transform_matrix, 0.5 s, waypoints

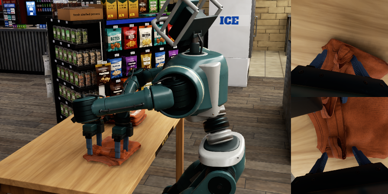R 321 79 33, 3 11 -99, -2 -99 -11, 76. L 447 80 34, -3 9 -100, -5 -99 -9, 73. Base. Camera -203 1334 688, 30 -91 -29, -95 -30 -2
right matrix: 0.999 -0.025 0.028 0.321 -0.028 -0.993 0.112 0.079 0.025 -0.113 -0.993 0.033; gripper: 0.076
left matrix: 0.998 -0.047 -0.029 0.447 -0.044 -0.995 0.093 0.080 -0.034 -0.092 -0.995 0.034; gripper: 0.073
base: 0.000 0.000 0.000

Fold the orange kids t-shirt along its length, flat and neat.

right matrix: 0.999 -0.025 0.030 0.321 -0.027 -0.997 0.066 0.081 0.029 -0.067 -0.997 0.028
left matrix: 0.998 -0.047 -0.030 0.448 -0.044 -0.995 0.094 0.080 -0.034 -0.092 -0.995 0.034
